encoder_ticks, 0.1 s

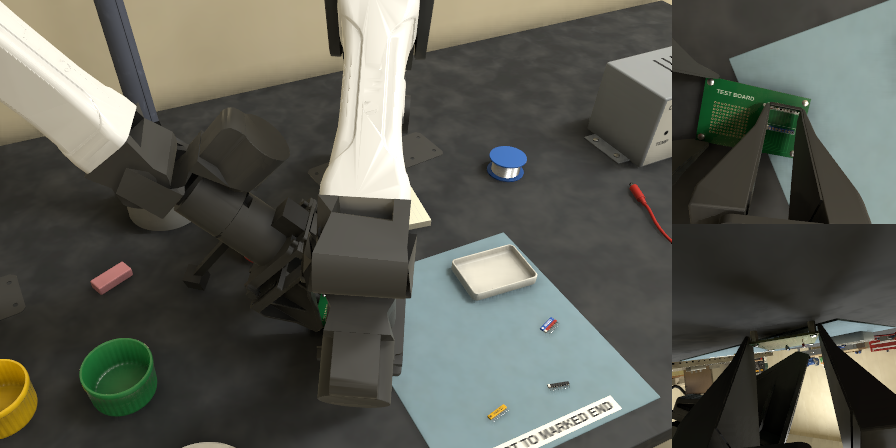R joints 64 13 129 -11 100 8, 269 80 15, 48 60 -64, -78 62 0, 49. L joints 36 42 78 86 92 -1, 303 132 31, -32 28 -91, 61 79 3, 22. Camera 695 -144 564, -64 38 -66, 51 86 0
2778,2195,3516,1918,3181,2142,49,2457,2522,2933,3022,3098,2042,22

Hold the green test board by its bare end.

2778,2195,3516,1918,3181,2142,46,2458,2523,2931,3024,3098,2042,19
